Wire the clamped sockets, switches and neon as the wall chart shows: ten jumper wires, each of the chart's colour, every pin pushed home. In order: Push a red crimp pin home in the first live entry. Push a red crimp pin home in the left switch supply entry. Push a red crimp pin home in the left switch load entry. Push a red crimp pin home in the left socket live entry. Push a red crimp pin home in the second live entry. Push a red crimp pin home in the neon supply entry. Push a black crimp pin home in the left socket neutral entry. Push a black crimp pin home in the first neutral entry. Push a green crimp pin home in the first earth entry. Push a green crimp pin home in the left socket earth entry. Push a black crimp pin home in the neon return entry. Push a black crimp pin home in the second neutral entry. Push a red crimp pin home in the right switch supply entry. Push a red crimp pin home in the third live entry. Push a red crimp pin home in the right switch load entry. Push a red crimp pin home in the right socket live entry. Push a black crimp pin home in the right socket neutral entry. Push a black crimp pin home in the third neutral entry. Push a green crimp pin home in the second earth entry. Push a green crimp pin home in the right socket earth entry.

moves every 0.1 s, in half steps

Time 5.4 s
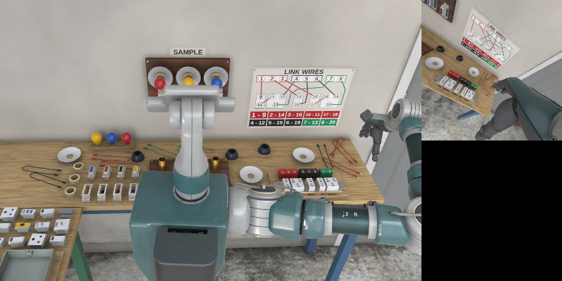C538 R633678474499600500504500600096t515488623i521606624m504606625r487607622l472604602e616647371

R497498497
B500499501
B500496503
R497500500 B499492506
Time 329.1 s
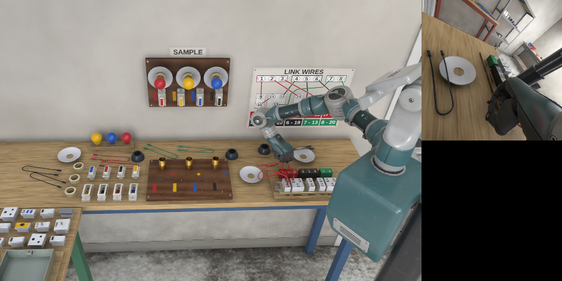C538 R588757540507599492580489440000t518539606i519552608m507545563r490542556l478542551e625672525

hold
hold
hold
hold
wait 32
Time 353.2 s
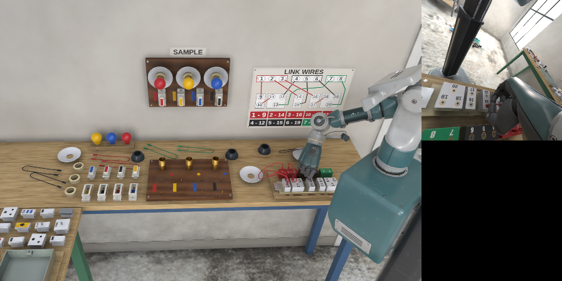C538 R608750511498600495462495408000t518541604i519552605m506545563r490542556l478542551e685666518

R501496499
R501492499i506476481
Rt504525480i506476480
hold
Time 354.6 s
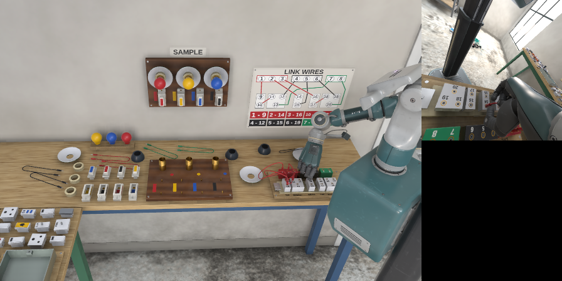C538 R609749511498600495462495408006t518532606i518562608m506543573r490540565l478539559e686666518

R500496497i500499500
R500480500500492500500t500501500r500500501
R503462506500482503500e497484503
R506456514500468503500
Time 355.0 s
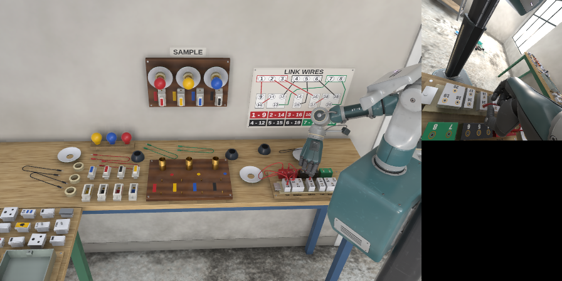C538 R609745512497600495468494405005t517533606i518562608m506544575r490540566l478539559e685665518

R510462518500458503500m500500499
R510470524501448504500
R513476527501442504500
R514480528500440503500
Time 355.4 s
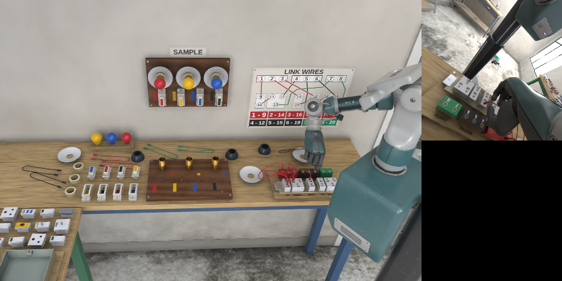C538 R612738518496600494509494401005t517533606i518561608m506544574r490540566l478539559e680662520

R514484528499440504500
R513488530499440504500
R514490528499440501500e462488513
R514492528499440501500
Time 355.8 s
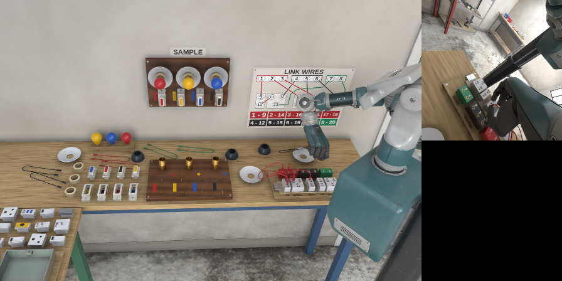C538 R615735525497599490551493414004t517533606i518561608m506544574r490540566l478539559e673661523

R513494530497438503500
R513494530497438503500
R514494528497440503500
R514496528497440500500
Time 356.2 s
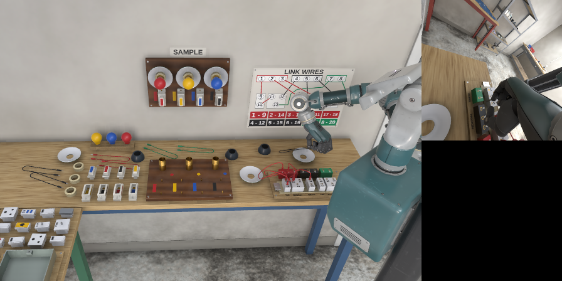C538 R618734531499599486583493445004t517533606i518561608m506544574r490540566l478539559e667660525

R514498528497440500500
R513498530497440500500e483480503
R513498530496440501500e484468502
R512496531496440499500
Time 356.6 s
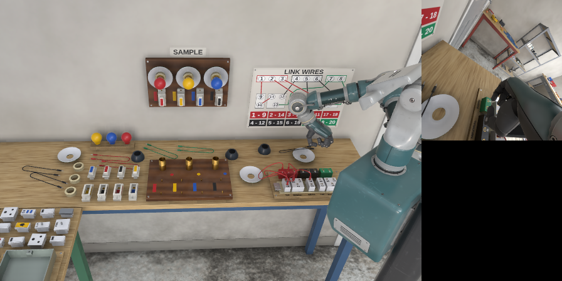C538 R621734538505599484599492486004t517533606i518561608m506544574r490540566l478539559e664656526

R513498530496440499500
R513500530496440499500
R513502530496440499500
R513502530497440497500
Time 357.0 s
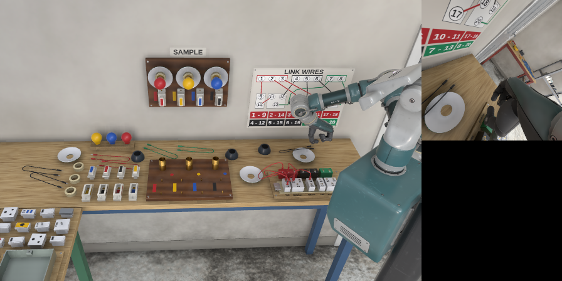C538 R624734545512598484597492524004t517533606i518561608m506544574r490540566l478539559e665654525

R513504530497438497500
R513506530497438497500
R513506530499440496500
R512508531499440496500
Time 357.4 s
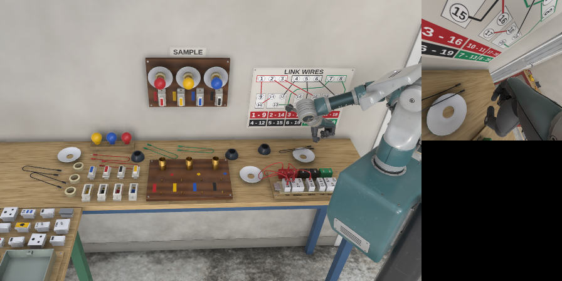C538 R627735552521597489576491564004t517533606i518561608m506544574r490540566l478539559e670654524

R510510530499440496500
R512514528499440496500e549522484
R510516530499440496500e556536480
R513522530501440496500e561536476
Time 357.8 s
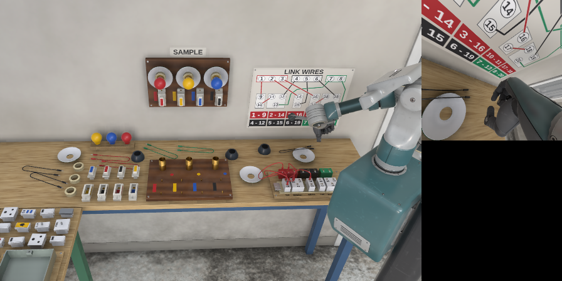C538 R630739560528596499536491593004t517533606i518561608m506544574r490540566l478539559e680657521

R513526530501440496500e554526474
R513530530501440496500
R512536528501442496500
R510538524503448497500
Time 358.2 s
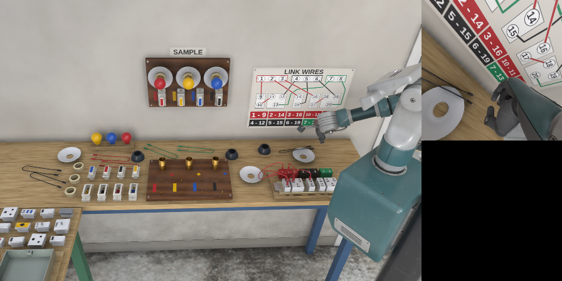C538 R632746567529595511494490599004t517533606i518561608m506544574r490540566l478539559e690661516

R510538521501456499500
R507536516501468499500
R504532507501480499500
R501518501e507516493
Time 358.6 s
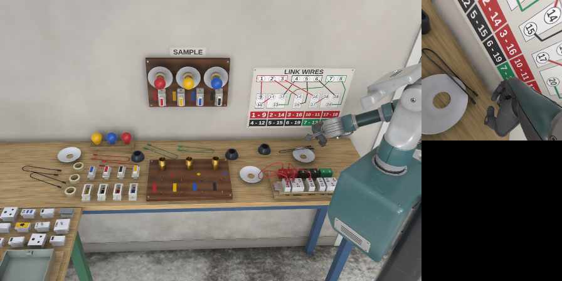C538 R634753571528594518473490596004t517533606i518561608m506544574r490540566l478539559e693663513

Re510514493
hold
hold
hold
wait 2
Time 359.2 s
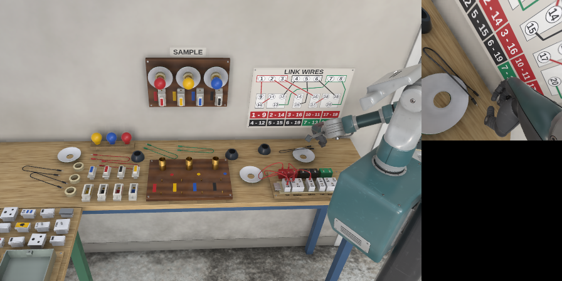C538 R634753571527594518473489596004t517533606i518561608m506544574r490540566l478539559e694665513

R497504497497496511500
R493510496493494524500
R491518494489492537500
R490522493486488545500
